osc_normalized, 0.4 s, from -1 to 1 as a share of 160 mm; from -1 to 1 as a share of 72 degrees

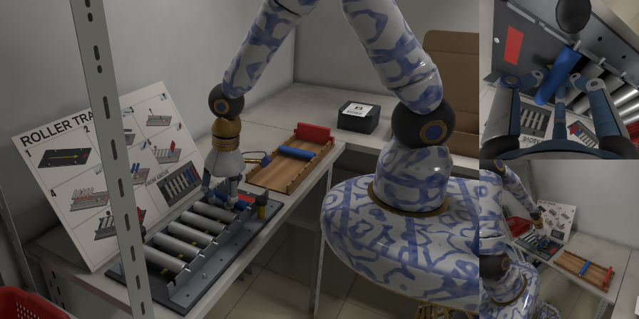R 453 50 45, 6 -1 -100, 26 97 1, 15, tips 0 -27 146, 6 7 142, -7 7 142. Base. Camera 186 778 562, 26 -85 -46, -96 -29 -2

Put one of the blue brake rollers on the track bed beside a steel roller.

[0.001, 0.000, -0.035, 0.001, 0.009, 0.000, 1.00, 0.000, 0.000, 0.000, 0.000, 0.000, 0.000, 0.000, 0.000, 0.000, 0.000, 0.000, 0.000]
